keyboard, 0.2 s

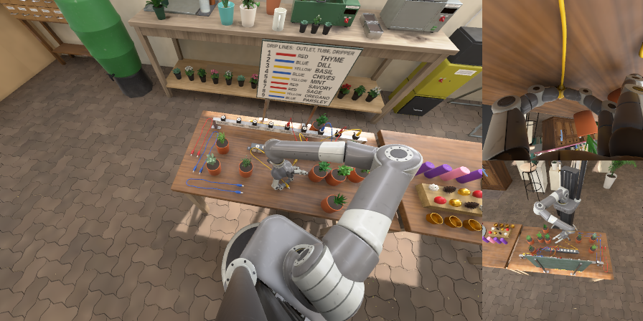R 252 845 322, 38 89 -26, 79 -17 58, 7, tips 0 -19 157, 30 117 164, 0 12 160, -30 119 162. Base. Head 35 61. Camera 856, 0 87 49, 100 0 0

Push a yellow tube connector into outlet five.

> a3 r23 w2 i1 e1 j1 x7 thumb 0 2 -1 index 0 -2 2 middle 0 -1 -1 ring 0 -2 2
